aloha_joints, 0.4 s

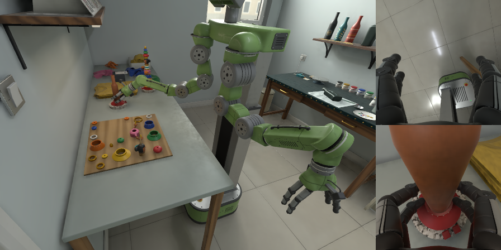R joints 34 -15 62 55 30 -57 87, 615 -494 64, 77 -28 -58, -34 -94 0, 44, tips 18 -31 146, 18 28 146, -18 34 146, -18 -33 146. L joints 96 -11 80 52 57 -144 119, 29 659 124, -2 19 -98, 93 -36 -9, 126, tips 18 74 147, 18 -74 147, -18 -74 147, -18 74 147. Torso joints 646. Base. Camera 556 833 664, -31 -77 -56, -94 35 4
[1.682, -0.189, 1.398, 0.916, 0.993, -2.513, 2.081, 1.00, 0.018, 0.074, 0.147, 0.018, -0.074, 0.147, -0.018, -0.074, 0.147, -0.018, 0.074, 0.147, 0.589, -0.265, 1.087, 0.953, 0.531, -0.991, 1.514, 0.35, 0.018, -0.031, 0.146, 0.018, 0.028, 0.146, -0.018, 0.034, 0.146, -0.018, -0.033, 0.146, 0.646, 0.000, 0.000, 0.000]

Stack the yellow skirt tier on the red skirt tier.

[1.683, -0.189, 1.397, 0.916, 0.992, -2.513, 2.080, 1.00, 0.018, 0.074, 0.147, 0.018, -0.074, 0.147, -0.018, -0.074, 0.147, -0.018, 0.074, 0.147, 0.589, -0.266, 1.084, 0.953, 0.530, -0.986, 1.512, 0.55, 0.018, -0.043, 0.147, 0.018, 0.043, 0.147, -0.018, 0.044, 0.146, -0.018, -0.044, 0.146, 0.646, 0.000, 0.000, 0.000]
